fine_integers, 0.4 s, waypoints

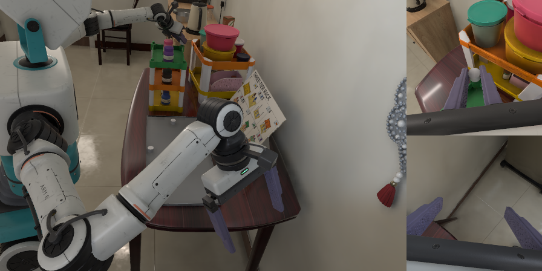R 427 -546 1110, 33 -26 -91, -94 -22 -27, 128. L 728 594 1071, 65 41 -64, 54 -84 1, 23. Base. Camera 94 -864 1626, 41 71 -58, 90 -42 12
42686,-54573,110972,-23565,19549,-6761,12800,72797,59448,107098,-25427,-7492,-11949,2281,0,0,0

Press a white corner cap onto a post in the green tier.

42688,-54582,110938,-23564,19548,-6761,12800,72796,59459,106045,-25420,-7487,-11949,1161,19,0,2
